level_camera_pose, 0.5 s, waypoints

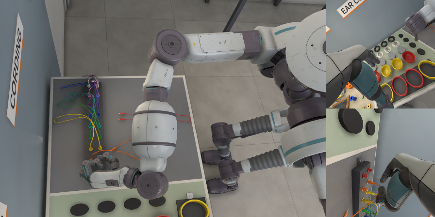R -54 996 305, -41 46 78, -89 -1 -46, 2, tips 23 43 133, 26 76 136, 9 54 86. L 377 815 -39, 0 100 0, 99 0 11, 119, tips 21 14 152, 30 -130 154, 6 -130 154. Base. Camera 1068, 17 87 46, 98 -19 0
R487749326459546578411499454002t500500500i500500500m500500500 L594704240500600500599500511119t500500500i500500500m500500500 B500500500

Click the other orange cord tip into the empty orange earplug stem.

R495751334500587550400499502000t501505500i500494499m500500508
